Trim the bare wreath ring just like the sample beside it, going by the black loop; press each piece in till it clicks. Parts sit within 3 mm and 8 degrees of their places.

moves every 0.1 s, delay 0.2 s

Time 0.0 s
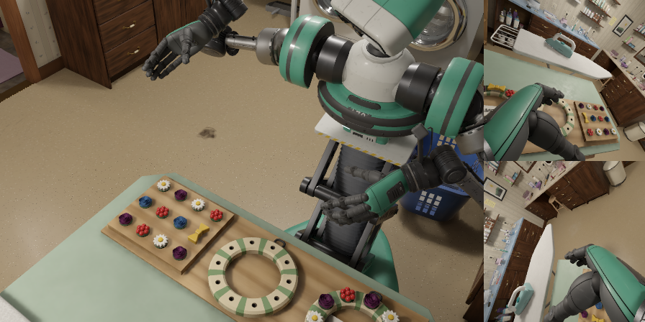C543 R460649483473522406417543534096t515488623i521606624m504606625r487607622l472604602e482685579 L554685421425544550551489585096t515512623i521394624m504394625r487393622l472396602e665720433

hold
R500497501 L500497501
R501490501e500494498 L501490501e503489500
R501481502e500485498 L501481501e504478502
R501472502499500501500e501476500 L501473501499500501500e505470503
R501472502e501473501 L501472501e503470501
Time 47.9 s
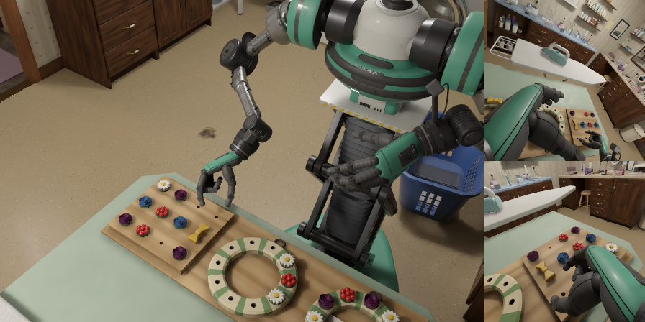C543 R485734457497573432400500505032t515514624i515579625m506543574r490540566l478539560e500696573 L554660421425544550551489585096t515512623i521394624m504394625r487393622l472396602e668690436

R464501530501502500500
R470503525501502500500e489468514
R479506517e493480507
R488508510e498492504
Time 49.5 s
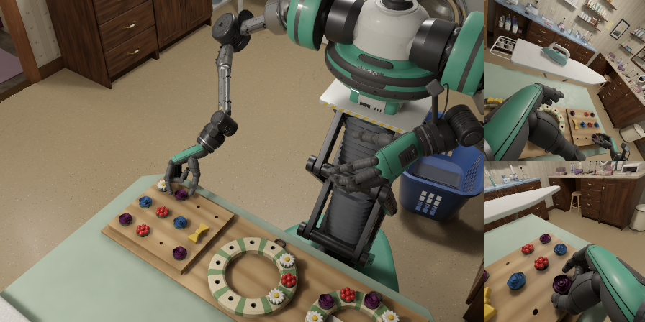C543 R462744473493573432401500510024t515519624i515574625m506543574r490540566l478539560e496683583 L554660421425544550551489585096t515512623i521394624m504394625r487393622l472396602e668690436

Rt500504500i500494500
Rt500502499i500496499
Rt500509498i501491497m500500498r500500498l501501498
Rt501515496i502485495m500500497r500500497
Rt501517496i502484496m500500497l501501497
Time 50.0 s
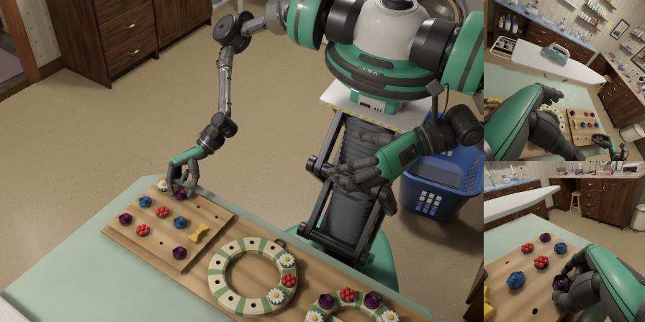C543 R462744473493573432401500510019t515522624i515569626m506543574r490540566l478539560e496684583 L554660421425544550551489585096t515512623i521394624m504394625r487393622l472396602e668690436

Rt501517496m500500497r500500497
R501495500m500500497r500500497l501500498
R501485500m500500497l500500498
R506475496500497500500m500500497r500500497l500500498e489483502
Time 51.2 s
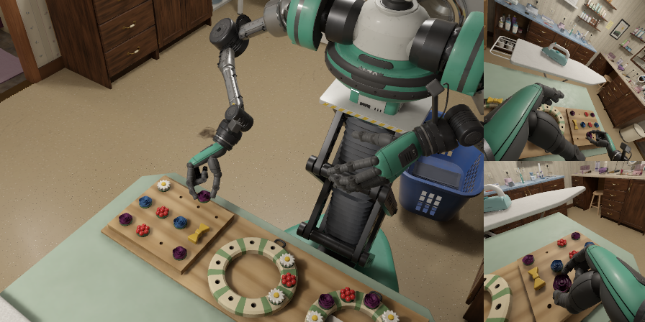C543 R482733459507574433400500490017t515524624i515568625m506544564r490541558l478541552e494686577 L554660421425544550551489585096t515512623i521394624m504394625r487393622l472396602e668690436

R545500467500487500500e509522472
R545500467500488500500e509519470
R545500467500488499500e510518468
R543500468499488499500e511515470
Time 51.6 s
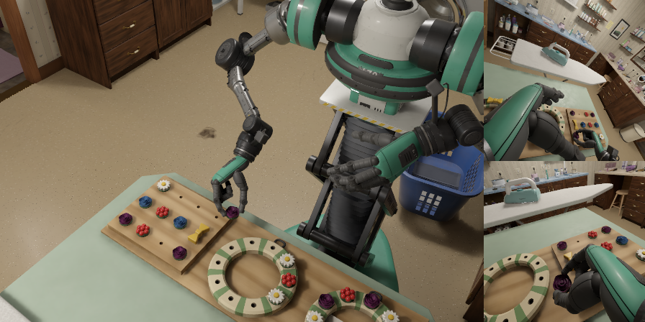C543 R500733445518574435404500473018t515524624i515568625m506545563r490542556l478542551e498697567 L554660421425544550551489585096t515512623i521394624m504394625r487393622l472396602e668690436

R538501473500490500500e510512473
R529501479500492500500e508508478
R519503486500494500500e505506486
R510504492e503504493
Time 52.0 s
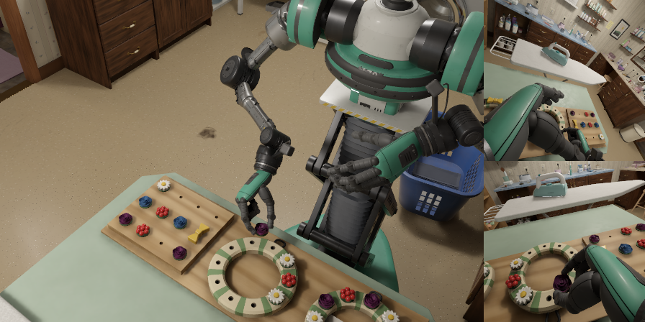C543 R518733433528574439409501459018t515524624i515568625m506545563r490542556l478542551e502703554 L554660421425544550551489585096t515512623i521394624m504394625r487393622l472396602e668690436

R504502497
hold
hold
hold
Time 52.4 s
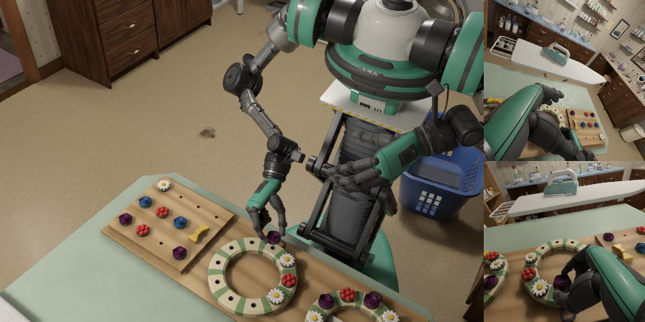C543 R523734429532574440411501454018t515524624i515568625m506545563r490542556l478542551e504705550 L554660421425544550551489585096t515512623i521394624m504394625r487393622l472396602e668690436

R500504500
R499508500
R500510500
R499509500
R500508500
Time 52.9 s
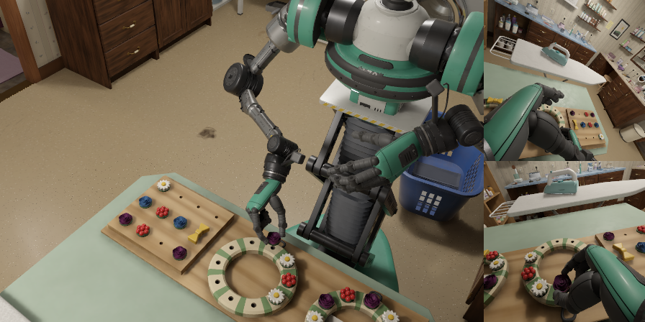C543 R523736428532574440411501454018t515524624i515568625m506545563r490542556l478542551e505705550 L554660421425544550551489585096t515512623i521394624m504394625r487393622l472396602e668690436

R500507500
R500506501
R500505500
R500505500
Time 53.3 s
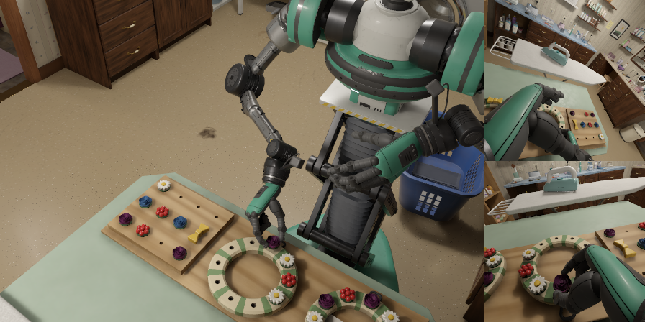C543 R523739428532574440411501454018t515524624i515568625m506545563r490542556l478542551e506706551 L554660421425544550551489585096t515512623i521394624m504394625r487393622l472396602e668690436

R500504500
hold
R500501500
hold
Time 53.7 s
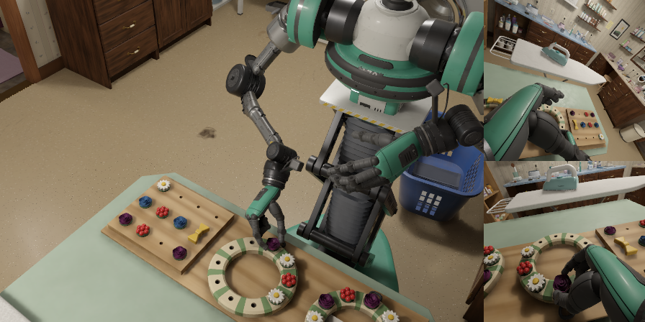C543 R523741429532574440411501454018t515524624i515568625m506545563r490542556l478542551e506706551 L554660421425544550551489585096t515512623i521394624m504394625r487393622l472396602e668690436

R500500500
hold
Rt503524493i504476492
R500500500t504530490i505471489
R500502500t504532489i505469488
R500504500
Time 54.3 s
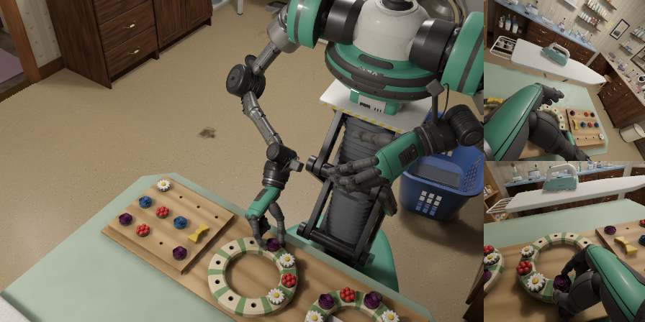C543 R523741428532574440411501454018t515524624i515568625m506545563r490542556l478542551e506707551 L554660421425544550551489585096t515512623i521394624m504394625r487393622l472396602e668690436

R500506501i504469487
R500508501
R500509501
R500511502
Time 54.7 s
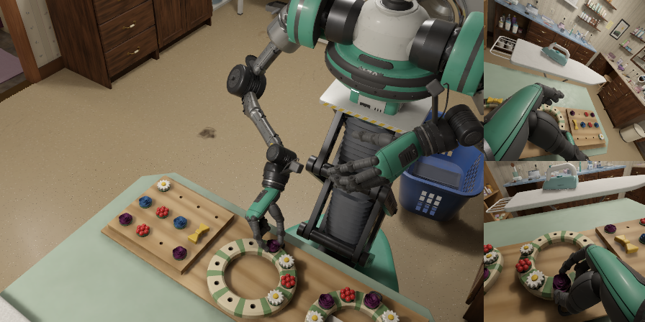C543 R523743428532573440411500454017t514524624i518567625m506545563r490542556l478542551e507707551 L555660421425544550551489585096t515512623i521394624m504394625r487393622l472396602e668690436

R500511503501500499500
R500511503
hold
R501510502502500500500
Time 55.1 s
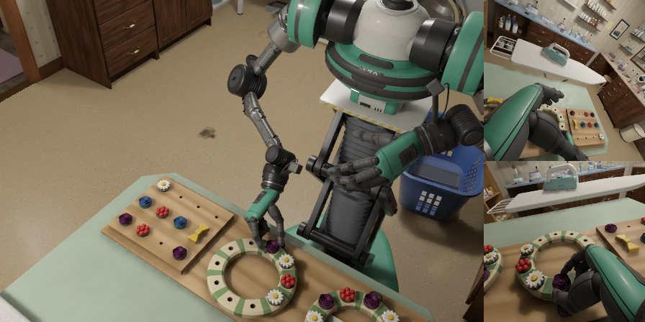C543 R523743428532572439411500454017t518525624i516568625m506545563r490542556l478542551e507707551 L555660421425544550551489585096t515512623i521394624m504394625r487393622l472396602e668690436

hold
Rt500524493i503476492
R501508502t500508498i501491498
R501506502t500499500i499500500
R501504501t499499500i499501500
